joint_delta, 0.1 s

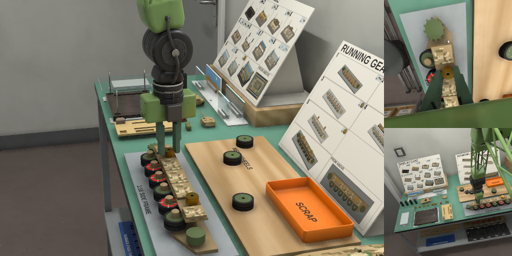R joints -4 60 110 0 10 89, 805 52 57, 0 0 -100, 100 9 0, 24. Torso joints 858. Base. Camera 559 -1020 580, 25 89 -39, 96 -27 0

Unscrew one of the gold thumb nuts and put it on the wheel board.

R500500500500500309476 B500500500
